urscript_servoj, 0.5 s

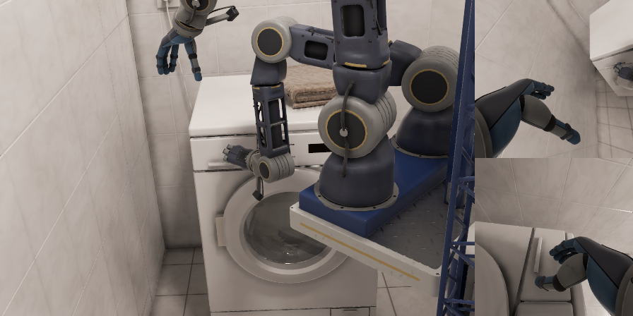R joints -19 74 7 113 33 -87 -49, 721 -26 760, 60 -56 -57, 80 44 41, 46, tips 13 10 104, 18 68 105, 3 69 105, -10 69 102. L joints 15 -3 -3 125 27 25 -40, 598 223 1124, 0 0 -100, -100 0 0, 81, tips 13 10 103, 18 -89 104, 3 -89 105, -11 -90 102. Torso joints 548. Camera -357 924 1500, 67 -59 -45, -68 -73 -7
servoj([-0.3381, 1.2867, 0.1201, 1.9648, 0.5689, -1.5100, -0.8569]) # right
rq_move(109) # right
set_thumb([0.013, 0.010, 0.104]) # right
set_index([0.018, 0.068, 0.105]) # right
set_middle([0.003, 0.069, 0.105]) # right
set_ring([-0.010, 0.069, 0.102]) # right
servoj([0.2690, -0.0570, -0.0592, 2.1815, 0.4637, 0.4397, -0.6917]) # left
rq_move(0) # left
set_thumb([0.013, 0.010, 0.103]) # left
set_index([0.018, -0.089, 0.104]) # left
set_middle([0.003, -0.089, 0.105]) # left
set_ring([-0.011, -0.090, 0.102]) # left
set_torso([0.548])

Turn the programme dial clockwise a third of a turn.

servoj([-0.5082, 1.4897, -0.0459, 2.0115, 0.7710, -1.8981, -0.7240]) # right
rq_move(79) # right
set_thumb([0.013, 0.006, 0.104]) # right
set_index([0.018, 0.074, 0.105]) # right
set_middle([0.003, 0.074, 0.105]) # right
set_ring([-0.010, 0.073, 0.102]) # right
servoj([0.2693, -0.0579, -0.0589, 2.1797, 0.4613, 0.4422, -0.6891]) # left
set_torso([0.547])
